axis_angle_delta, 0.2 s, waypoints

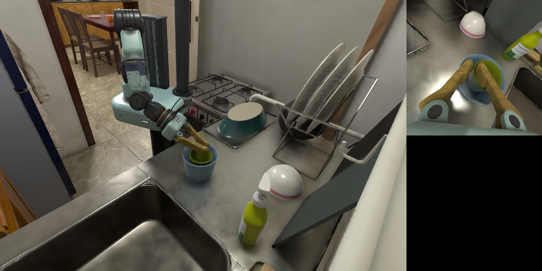R 233 338 94, -4 86 -52, 99 11 9, 8. Camera 698 486 493, -77 -25 -59, -34 94 5

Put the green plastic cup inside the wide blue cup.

position: 0.0 -0.4 4.1; rotation: -0.83 0.50 -0.22 0.8; gripper: 4.8
